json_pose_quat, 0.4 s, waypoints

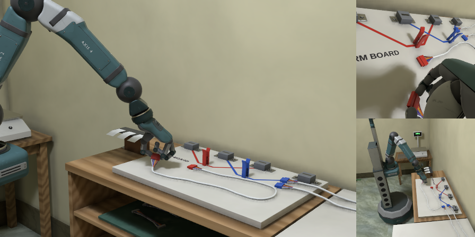R 377 -379 49, 7 24 -97, 36 -91 -20, 14, tips 17 27 106, 17 66 108, 6 45 63. Base. Camera -754 -1106 505, 84 48 -24, 50 -86 2
{"arm": {"position": [0.377, -0.379, 0.049], "rotation": [0.114, -0.976, -0.176, -0.055], "gripper": 0.014, "thumb": [0.017, 0.027, 0.106], "index": [0.017, 0.066, 0.108], "middle": [0.006, 0.045, 0.063]}, "base": [0.000, 0.000, 0.000]}

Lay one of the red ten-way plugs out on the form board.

{"arm": {"position": [0.379, -0.345, 0.048], "rotation": [0.230, -0.964, 0.070, -0.113], "gripper": 0.000, "thumb": [0.017, 0.031, 0.105], "index": [0.019, 0.058, 0.105]}}
